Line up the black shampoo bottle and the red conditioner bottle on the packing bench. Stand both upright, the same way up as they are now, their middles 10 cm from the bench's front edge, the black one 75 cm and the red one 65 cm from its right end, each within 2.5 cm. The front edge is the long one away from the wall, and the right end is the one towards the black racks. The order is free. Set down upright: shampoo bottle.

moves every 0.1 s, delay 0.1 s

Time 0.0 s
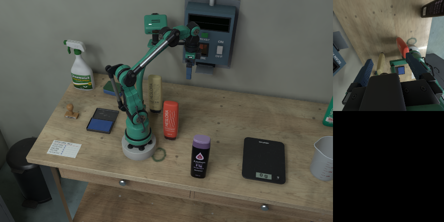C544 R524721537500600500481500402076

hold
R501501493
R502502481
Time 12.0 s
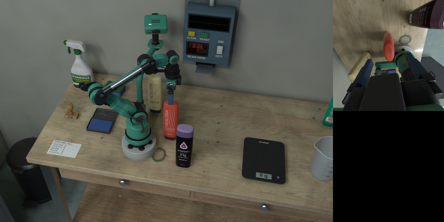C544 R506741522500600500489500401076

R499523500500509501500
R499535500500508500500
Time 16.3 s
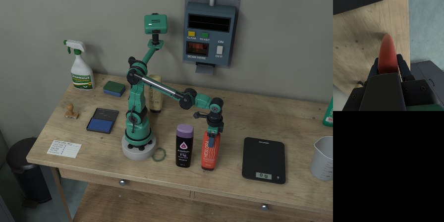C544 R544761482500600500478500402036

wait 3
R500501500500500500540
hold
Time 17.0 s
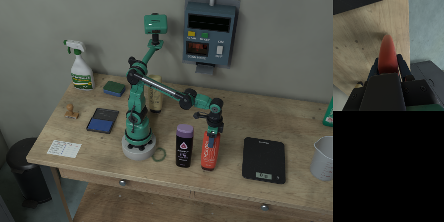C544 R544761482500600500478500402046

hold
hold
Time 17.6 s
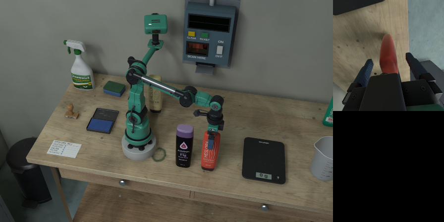C544 R544757482500600500478500402076

R500457500
R500455500
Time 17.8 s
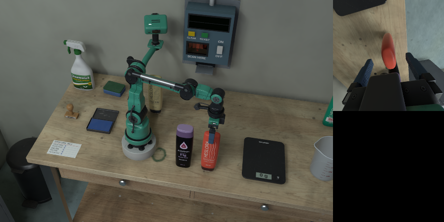C544 R544748482500600500478500402076

R500460500
R500469500
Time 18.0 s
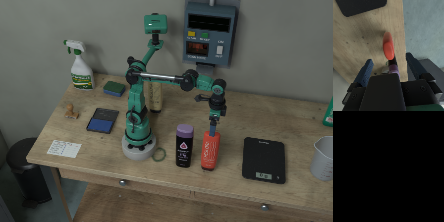C544 R544738482500600500478500402076

R500480500
hold
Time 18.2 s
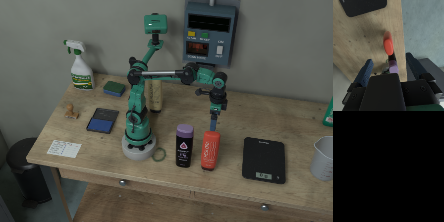C544 R544732482500600500478500402076

R500499500
hold
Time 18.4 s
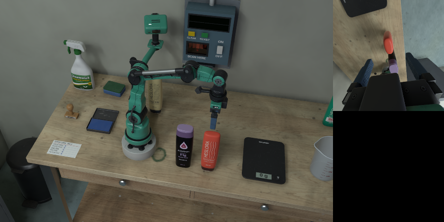C544 R544731482500600500478500402076

hold
hold
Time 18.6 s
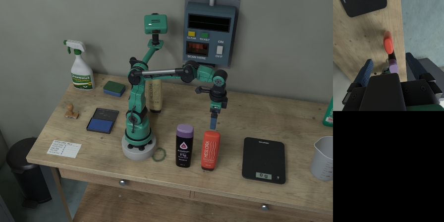C544 R544731482500600500478500402076

hold
hold
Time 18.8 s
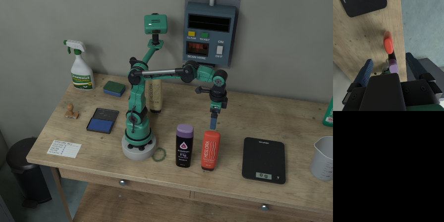C544 R544731482500600500478500402076

hold
hold
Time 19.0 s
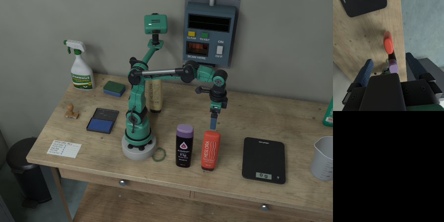C544 R544731482500600500478500402076

done
